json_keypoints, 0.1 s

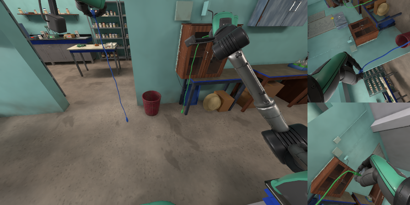R 579 -331 506, 80 -39 -47, 44 -16 88, 0, tips 15 36 124, 16 57 125, 7 45 63, -11 43 56, -22 42 51. L 586 128 572, 88 32 -34, -34 94 0, 1, tips 15 -35 124, 16 -58 125, 7 -45 64, -10 -42 57, -22 -42 52. Base. Head -8 38. Camera 96 -12 558, 77 -11 -63, -14 -99 0
{"right": {"points": [483.2, -284.2, 561.5, 574.1, -329.4, 496.6, 583.1, -332.5, 514.7], "thumb": [14.8, 35.7, 124.2], "index": [16.2, 57.2, 125.3], "middle": [6.6, 45.1, 62.7], "ring": [-10.5, 43.2, 55.7], "little": [-22.2, 41.8, 50.9]}, "left": {"points": [480.1, 89.9, 612.8, 582.5, 138.1, 571.6, 589.7, 118.0, 571.6], "thumb": [15.3, -34.9, 124.0], "index": [15.9, -57.6, 125.4], "middle": [6.8, -45.1, 63.9], "ring": [-10.0, -42.2, 57.3], "little": [-21.8, -41.6, 51.8]}, "base": [0.0, 0.0, 0.000], "head": [-0.139, 0.662]}

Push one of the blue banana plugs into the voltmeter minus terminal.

{"right": {"points": [483.0, -284.4, 561.5, 574.0, -329.5, 496.7, 583.0, -332.7, 514.8], "thumb": [16.9, 50.8, 119.2], "index": [18.3, 42.3, 119.4], "middle": [6.5, 45.1, 63.0], "ring": [-10.3, 42.8, 55.7], "little": [-21.5, 41.0, 51.6]}, "left": {"points": [480.0, 89.7, 612.9, 582.6, 137.3, 571.7, 589.4, 118.5, 571.7], "thumb": [16.1, -42.2, 122.0], "index": [17.0, -50.8, 123.2], "middle": [6.6, -45.1, 63.3], "ring": [-10.0, -42.2, 57.2], "little": [-21.3, -41.3, 51.3]}, "base": [8.9, 0.0, 0.000]}
